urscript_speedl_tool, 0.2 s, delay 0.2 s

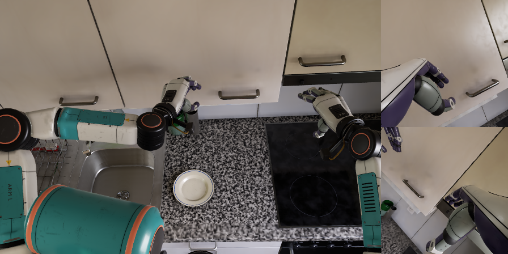R 266 747 620, -18 82 54, -27 -57 78, 93, tips 15 -10 122, 21 103 119, 4 105 123, -13 105 119, -28 102 98. L -44 723 693, 44 72 53, -7 62 -78, 33, tips 15 -22 122, 21 -71 123, 4 -69 123, -12 -69 120, -28 -71 108. Camera 1362, -6 78 62, 100 8 0

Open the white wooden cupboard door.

speedl(in_tool([0.000, 0.000, 0.000, 0.00, 0.00, 0.00]), a=5) # right
rq_move(0) # right
set_thumb([0.000, 0.000, 0.000]) # right
set_index([0.000, 0.000, 0.000]) # right
set_middle([0.000, 0.000, 0.000]) # right
set_ring([0.000, 0.000, 0.000]) # right
set_little([0.000, 0.000, 0.000]) # right
speedl(in_tool([0.080, 0.038, 0.185, 0.43, 0.29, 0.14]), a=5) # left
rq_move(196) # left
set_thumb([0.000, -0.022, -0.010]) # left
set_index([0.000, 0.015, -0.005]) # left
set_middle([0.000, 0.010, -0.005]) # left
set_ring([0.000, 0.000, 0.000]) # left
set_little([0.000, 0.000, 0.000]) # left
